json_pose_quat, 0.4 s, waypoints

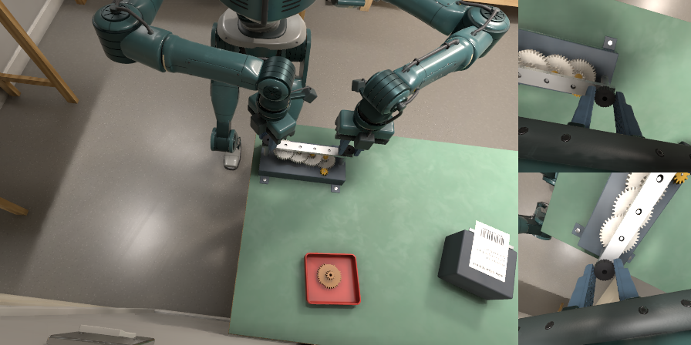R 442 24 107, 1 0 -100, 79 61 1, 27. L 458 221 108, 1 0 -100, 8 100 0, 27. Base. Camera 820 -14 735, -42 3 -91, -3 100 5
{"right": {"position": [0.442, 0.024, 0.107], "rotation": [0.005, 0.441, 0.897, 0.002], "gripper": 0.027}, "left": {"position": [0.458, 0.221, 0.108], "rotation": [0.005, 0.039, 0.999, 0.001], "gripper": 0.027}, "base": [0.000, 0.000, 0.000]}

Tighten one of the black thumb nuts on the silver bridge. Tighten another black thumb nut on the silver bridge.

{"right": {"position": [0.441, 0.024, 0.107], "rotation": [0.003, 0.678, 0.735, 0.002], "gripper": 0.042}, "left": {"position": [0.457, 0.221, 0.109], "rotation": [0.006, 0.320, 0.947, 0.003], "gripper": 0.042}}
